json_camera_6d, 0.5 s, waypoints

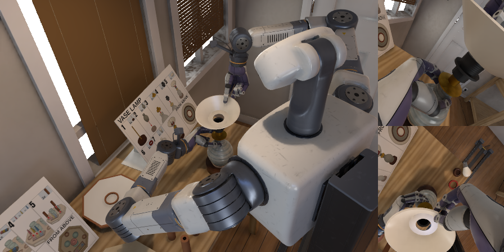R 137 -96 1213, -33 94 1, 40 13 91, 0, tips 15 41 125, 24 54 125, 6 54 125, -10 43 56, -22 42 51. L 113 52 1279, 97 19 13, -3 68 -73, 36, tips 15 -21 124, 24 -69 126, 6 -73 126, -10 -43 56, -22 -42 51. Base. Camera 1066, -9 -73 -67
{"right": {"position": [0.137, -0.096, 1.213], "rotation": [-0.852, -0.308, 0.423, 0.402, 0.132, 0.906], "gripper": 0.000, "thumb": [0.015, 0.041, 0.125], "index": [0.024, 0.054, 0.125], "middle": [0.006, 0.054, 0.125], "ring": [-0.010, 0.043, 0.056], "little": [-0.022, 0.042, 0.051]}, "left": {"position": [0.113, 0.052, 1.279], "rotation": [0.225, -0.709, -0.669, -0.034, 0.680, -0.732], "gripper": 0.036, "thumb": [0.015, -0.021, 0.124], "index": [0.024, -0.069, 0.126], "middle": [0.006, -0.073, 0.126], "ring": [-0.010, -0.043, 0.056], "little": [-0.022, -0.042, 0.051]}, "base": [0.000, 0.000, 0.000]}

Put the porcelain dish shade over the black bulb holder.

{"right": {"position": [0.138, -0.087, 1.220], "rotation": [-0.852, -0.313, 0.419, 0.403, 0.116, 0.908], "gripper": 0.000, "thumb": [0.016, 0.060, 0.117], "index": [0.022, 0.046, 0.121], "middle": [0.005, 0.044, 0.120], "ring": [-0.011, 0.043, 0.055], "little": [-0.022, 0.042, 0.051]}, "left": {"position": [0.113, 0.051, 1.279], "rotation": [0.225, -0.712, -0.665, -0.031, 0.677, -0.736], "gripper": 0.021, "thumb": [0.020, -0.047, 0.117], "index": [0.022, -0.057, 0.122], "middle": [0.005, -0.060, 0.122], "ring": [-0.010, -0.043, 0.056], "little": [-0.021, -0.041, 0.051]}, "base": [0.000, 0.000, 0.000]}
